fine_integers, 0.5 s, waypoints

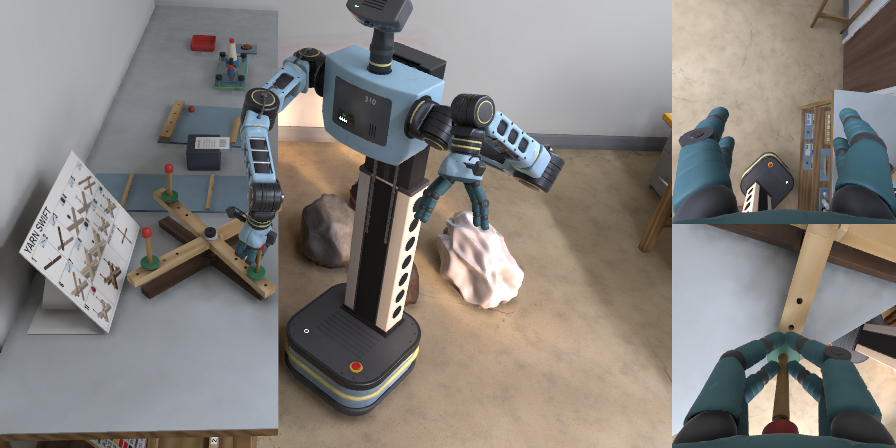R 539 12 126, 2 -22 -98, -97 -24 3, 0, tips 19 -6 131, 19 7 131, -19 10 131, -19 -13 131. L 401 471 436, 42 24 -88, 73 -67 16, 112, tips 19 66 131, 19 -66 131, -19 -66 131, -19 66 131. Base. Camera 1364 913 1196, -63 -48 -61, -65 75 7
53881,1178,12569,23412,-18320,2251,0,1876,-605,13067,1857,679,13067,-1857,1033,13077,-1857,-1267,13060,40132,47114,43561,-27208,-12654,-7666,11170,1857,6610,13105,1857,-6605,13106,-1857,-6605,13106,-1857,6613,13102,0,0,0

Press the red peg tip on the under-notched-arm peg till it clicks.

53870,1134,12014,23358,-18259,2302,0,1876,-405,12967,1857,277,12885,-1857,557,12910,-1857,-776,12896,40189,47138,43527,-27220,-12663,-7653,11170,1857,6610,13105,1857,-6605,13106,-1857,-6605,13105,-1857,6613,13102,-11,-26,-3
